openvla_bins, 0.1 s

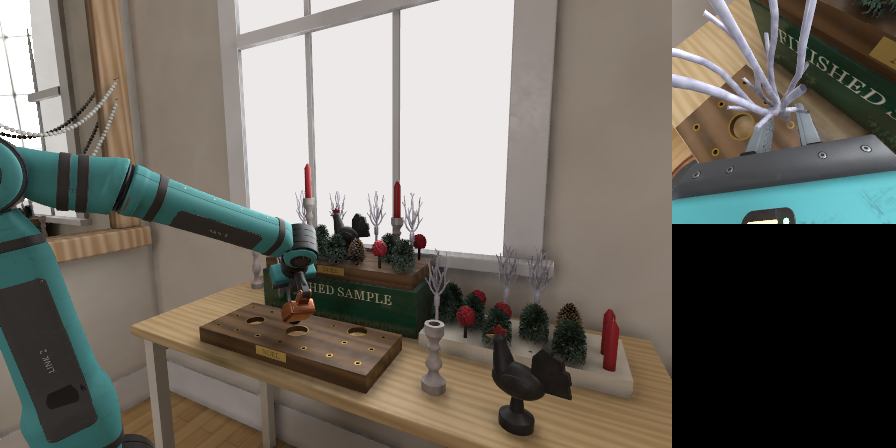R -133 185 1012, -21 61 76, 92 -14 37, 30. Camera 445, -2 -99 -15

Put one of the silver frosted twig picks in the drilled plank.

128 128 128 128 128 128 19
